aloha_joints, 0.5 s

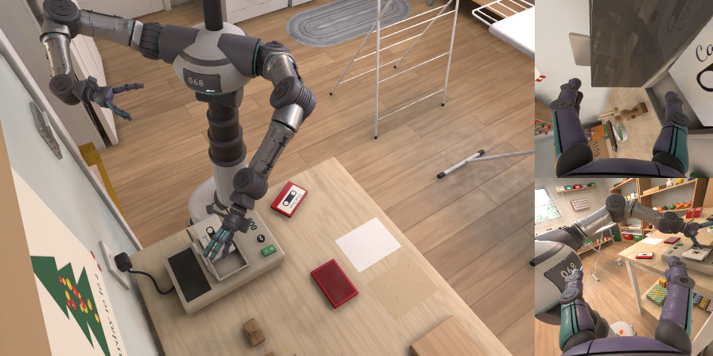R joints 145 57 27 112 28 -62 -14, 288 -109 1091, -10 99 -7, 99 9 -14, 83, tips 0 -50 96, 8 49 97, -8 49 97. L joints 112 28 37 67 19 7 -68, 581 199 973, 88 -20 -43, -42 10 -90, 83, tips 0 50 96, 8 -48 96, -8 -49 96. Torso joints 292. Camera 865 380 1707, -57 -14 -81, -25 97 1
[1.947, 0.490, 0.640, 1.166, 0.334, 0.114, -1.183, 1.00, 0.000, 0.050, 0.096, 0.008, -0.048, 0.096, -0.008, -0.049, 0.096, 2.524, 0.999, 0.464, 1.946, 0.488, -1.074, -0.243, 1.00, 0.000, -0.050, 0.096, 0.008, 0.049, 0.097, -0.008, 0.049, 0.097, 0.292]

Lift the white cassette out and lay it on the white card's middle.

[2.291, 0.025, -0.061, 1.299, 0.545, -0.311, -0.907, 1.00, 0.000, 0.047, 0.096, 0.008, -0.046, 0.097, -0.008, -0.048, 0.096, 2.523, 0.999, 0.464, 1.946, 0.488, -1.075, -0.243, 1.00, 0.000, -0.050, 0.096, 0.008, 0.049, 0.097, -0.008, 0.049, 0.097, 0.292]
